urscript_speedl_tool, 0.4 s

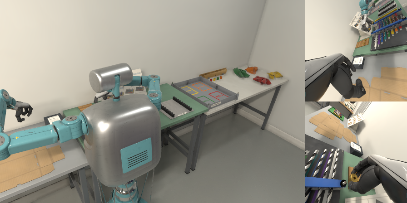R -341 852 1376, 0 100 1, -100 0 -7, 22, tips 15 28 124, 24 64 126, 7 66 124. L -689 742 1015, -1 100 -1, -18 -1 -98, 16, tips 17 -25 106, 17 -69 108, 6 -43 74. Base. Camera 970, 3 50 86, 100 -5 0

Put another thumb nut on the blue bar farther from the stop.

speedl(in_tool([0.007, -0.008, 0.027, -0.01, -0.01, -0.02]), a=5) # right
rq_move(236) # right
set_thumb([0.000, 0.000, 0.000]) # right
set_index([0.000, 0.000, 0.000]) # right
set_middle([0.000, 0.000, 0.000]) # right
speedl(in_tool([0.000, 0.000, 0.000, 0.00, 0.00, 0.00]), a=5) # left
rq_move(213) # left
set_thumb([0.000, 0.000, 0.000]) # left
set_index([0.000, 0.000, 0.000]) # left
set_middle([0.000, 0.000, 0.000]) # left
set_base([0.000, 0.000, 0.000])
